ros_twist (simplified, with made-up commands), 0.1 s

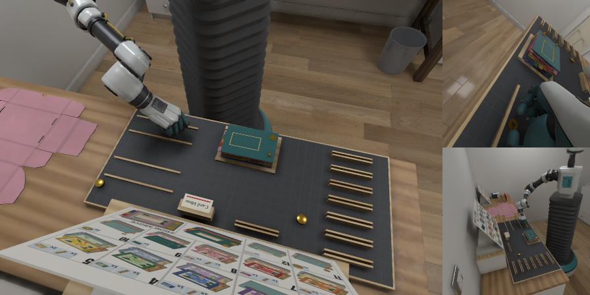R 328 -362 23, 0 0 -100, 70 71 0, 14, tips 17 26 106, 17 67 108, 6 43 74, -10 40 66, -21 39 60. Base. Camera 862 -463 725, -48 24 -85, 48 88 -3

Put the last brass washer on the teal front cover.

twist: {linear: {x: -0.002, y: 0.000, z: -0.027}, angular: {x: -0.03, y: 0.01, z: 0.00}}
gripper: {position: 0.014}
thumb: {thumb_x: 0.000, thumb_y: 0.000, thumb_z: 0.000}
index: {index_x: 0.000, index_y: 0.000, index_z: 0.000}
middle: {middle_x: 0.000, middle_y: 0.000, middle_z: 0.000}
ring: {ring_x: 0.000, ring_y: 0.000, ring_z: 0.000}
little: {little_x: 0.000, little_y: 0.000, little_z: 0.000}
cmd_vel: {linear: {x: 0.000, y: 0.000}, angular: {z: 0.00}}
